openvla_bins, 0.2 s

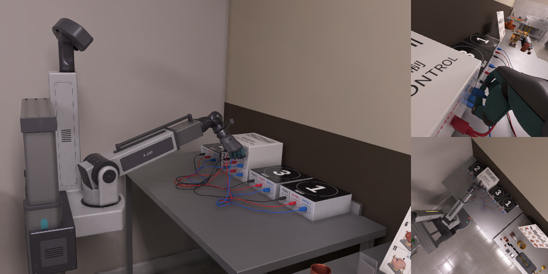R 166 107 1940, 26 82 50, 54 30 -78, 0, tips 17 35 104, 19 60 103, 7 33 70, -8 28 63, -17 31 56. Base. Camera 683, 3 -97 -24

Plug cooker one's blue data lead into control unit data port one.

130 128 130 128 128 128 0 128 128 128 128 128 128 128 128 128 128 128 128 128 128 128 128 128 128
